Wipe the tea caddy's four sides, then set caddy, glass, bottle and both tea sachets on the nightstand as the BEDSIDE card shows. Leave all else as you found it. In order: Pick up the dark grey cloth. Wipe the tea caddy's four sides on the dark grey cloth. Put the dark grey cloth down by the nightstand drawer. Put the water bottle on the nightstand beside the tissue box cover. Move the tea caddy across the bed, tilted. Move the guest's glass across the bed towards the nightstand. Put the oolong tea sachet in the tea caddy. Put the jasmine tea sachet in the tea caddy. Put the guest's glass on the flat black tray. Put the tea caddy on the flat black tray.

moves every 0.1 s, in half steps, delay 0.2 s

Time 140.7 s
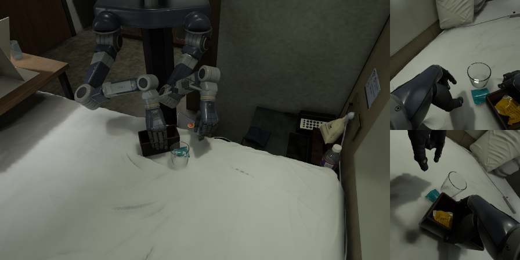C543 R466697445499600502530502405078t515501625i521600626m504589626r488594621l473596606e385672484 L504684438469594489468500595023t515480624i515426625m506457574r490460566l479461560e471687507

R505502485r500501500l499500500 L488500497
R507502485r500502500l500499501 L488500497
R508502483 L489498495
R505502485t503541496r500498500l500498501 L491498496
R505502487r500496500l500496502 L494498499
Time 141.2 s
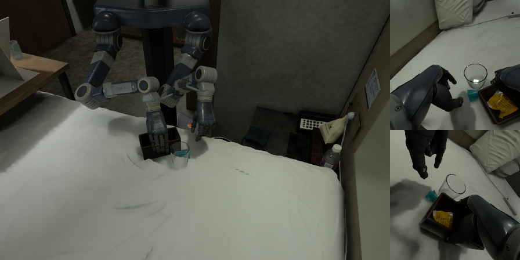C543 R467697440499600502531502405078t514502625i521600626m504590626r488594621l473598606e387670483 L501684437469594489468500595023t515480624i515426625m506457574r490460566l479461560e470687508

R505502489 L496500501
Rr500502500
hold
L500498500
Rr500499500
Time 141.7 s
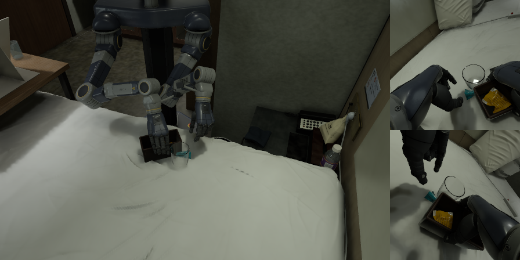C543 R468696437499600502531502405078t515502625i521600626m504590626r488592622l473597606e388669482 L499684437469594489468500595023t515480624i515426625m506457574r490460566l479461560e469687509

hold
R500502500500500500500
R500498502496500499500t501542495r500501500
R499494504493500496500
R499490504489500495500
R499488506489500495500
R499490504r500498500
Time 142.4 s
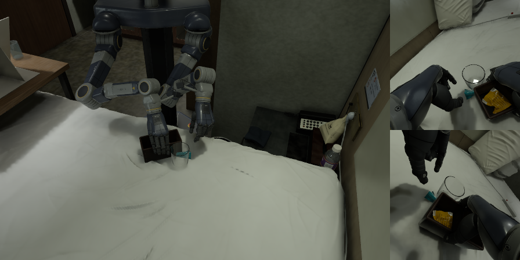C543 R468696437500600499531499405078t515502625i521600626m504590626r488593621l473596606e387670482 L500684437469594489468500595023t515480624i515426625m506457574r490460566l479461560e469687508

hold
R502496500498500500500
Ri500485502r500502500
hold
hold
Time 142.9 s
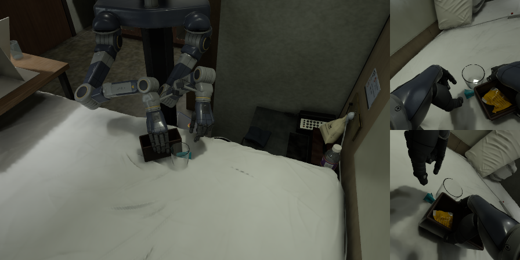C543 R468695438502600494531493405078t515502625i521600626m504590626r488592621l473596606e386671483 L499684437469594489468500595023t515480624i515426625m506457574r490460566l479461560e469687508

Rr500499500
Rr500497500
L498506502
Rr500502500 L492524498500500498500
L487542495501500496500
L483552492501500494500
Rr500498500l500496502 L481554492
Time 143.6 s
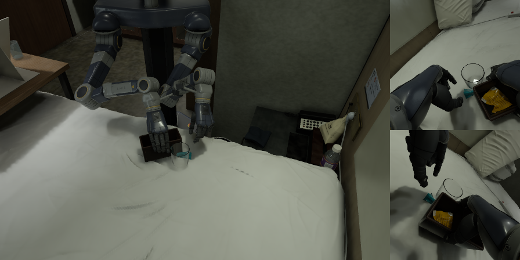C543 R468695438502600493531493405078t515502625i522601626m504590626r488592622l473596606e386671483 L499686436469595490468500595023t515480624i515426625m506457574r490460566l479461560e469688510

Rr500495500 L487542495500500498500
Rr500497500 L490530498
Rr500503500 L492524500e499508516
L492524500e497506516
L494520499
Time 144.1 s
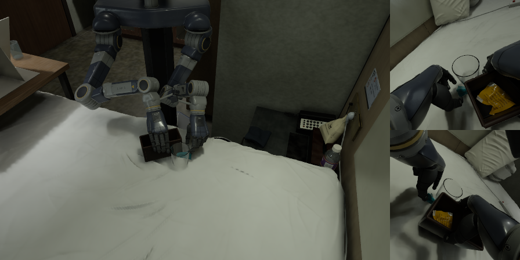C543 R468695438502600493531493405078t516501625i522600626m504589626r488591621l473596607e386671483 L495699434472596491468500595023t515480624i515426625m506457574r490460566l479461560e470695519

Rr500497500 L496514499
R500498502r500494500
Rr500497500 L500500502
Rr500503500
hold
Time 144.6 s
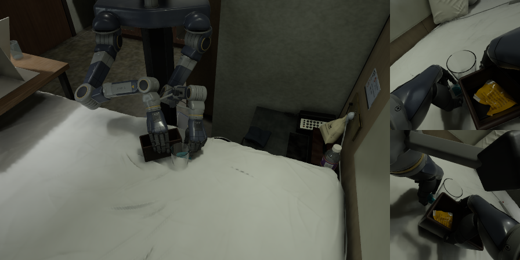C543 R468695438502600493531493405078t516501625i522600626m504589626r488591622l473596607e386671483 L494703434472596491468500595023t515480624i515426625m506457574r490460566l479461560e470696522

hold
Rt500542495i500485503r500498500l501496502 Li500502500
Lt500496500i500505500
hold
Rr500502500l500498501 Li500505500
Lt500496500i500505500
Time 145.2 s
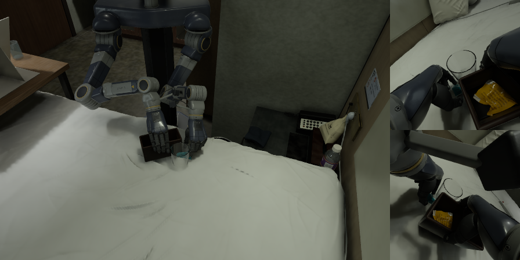C543 R468695438502600493531493405078t515502625i522600626m504590626r488592622l473595607e386671483 L494703434472596491468500595020t515478624i515429625m506457574r490460566l479461560e470696522

Li500505500
Rr500498500l500496502 Lt500496500i500505500
Lt500496500i500505500
Lt500496500i500505500
Rr500502500 Lt499496500i500506500
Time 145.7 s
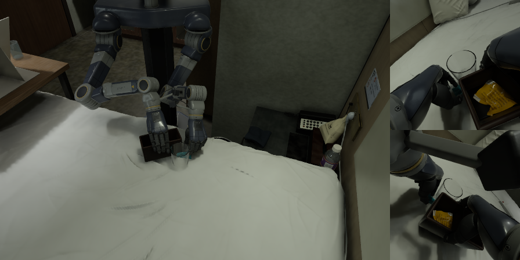C543 R468695438502600493531493405078t515502625i522600626m504590626r488593622l473596607e386671483 L494703434472596491468500595012t515474624i515436626m506457574r490460566l479461560e470696522

Lt500496500i501506500
Lt500496500i501506500
Rr500498500 Lt500495500i501506500
Lt500495500i501506499
Lt500495500i501507499
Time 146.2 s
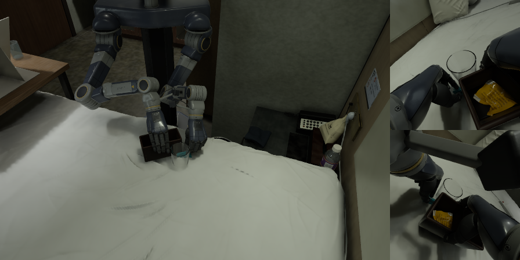C543 R468695438502600493531493405078t515502625i522600626m504590626r487594622l473596607e386671483 L494703434472596491468500595002t516468624i516444626m506457574r490460566l479461560e470696522

Rr500502500 Lt499495500i500506498
Lt499494500
Lt499496499i500502499
Rr500498500 Lt500490497i501508497m500500499r500500499l500500499
Rr500496500 Lt501485495i502512495m500500497r500500497l500500497
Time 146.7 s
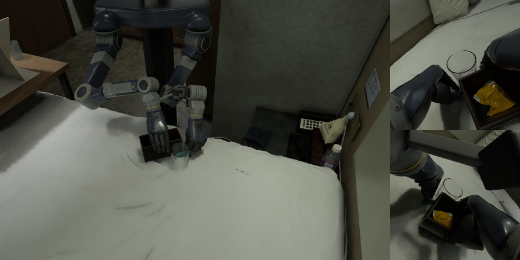C543 R468695438502600493531493405078t515502625i522600626m504590626r487594622l473596607e386671483 L494703434472596490468500595000t515465626i517450625m506457574r490460566l479461560e470696522

Rr500498500 Lt501482494i503514494l501500497
Rr500503500 Lm500500497r500500497
Lt502484495m500500497r500500497l501499497
Lm500500497
Rr500496500l501497501 Lm500500497r500500497l500500498
Lm500500497r500500497l500500498
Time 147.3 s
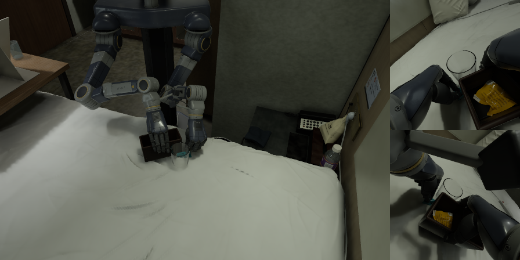C543 R468695438502600493531493405078t515502625i522600626m504590626r487594622l473596607e386671483 L493703434472596491468500595000t514464625i518456623m506457570r490460562l479461556e470696522

Lm500500497l500500498
Rr500503500l500499501 Lm500500497r499499497l500499498
Lm500500497
Lm500499498l500499499
Rr500498500l500495502 Lr500499499l500499499
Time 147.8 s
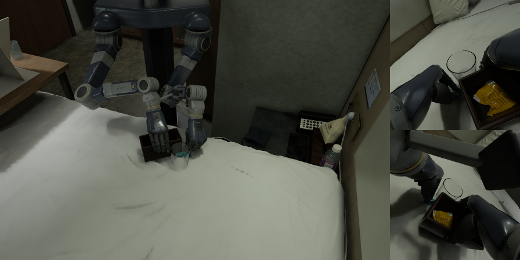C543 R468695438502600493531493405078t515502625i522600626m504590626r488592622l473596606e386671483 L493703434472596491468500595000t514464625i518456623m506457565r490459558l479460553e470696522

Rr500495500 Lm500499499
Rr500497500l500495502 L502494502r500499499
Rr500503500 L503488503r500499499
L503482503t503485496i501506498
L503478503t503484495i501507497
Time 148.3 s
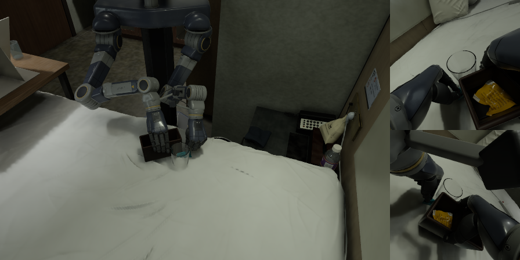C543 R468695438502600493531493405078t516502625i521600626m504590626r488591622l473596607e386671483 L494703434472596491468500595000t513464625i518456623m506455563r490458556l478459551e470696521

Rr500497500 L503480503t503483495i501508496
Rt499542495r500494500 L503484503
Rr500497500 Lt502493498i500499500m500500502r500500502l500500501
Rr500503500 Lt503485495i501508497r500500501
L500498502t503490497i501505498m500500499r500499499l500500499
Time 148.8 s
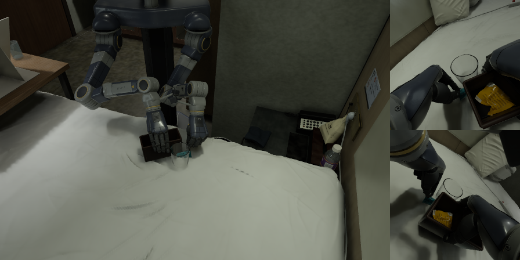C543 R468695438502600493531493405078t516502625i521600626m504590626r488591622l473596607e386671483 L495698434472596491468500595000t513462625i517453624m506455563r490457556l478459551e470694519

Lt502495498i501502499m500500501r499500500l501500500
Rr500498500l501496502 Lt502498499i500498500m500501503r500501502l501501502
Lt502497499m500501506r500502505l501502505
Lt502495499i500498501m500501506r500501505l500502505
Rt499542495r500502500l500497501 Lr500501504
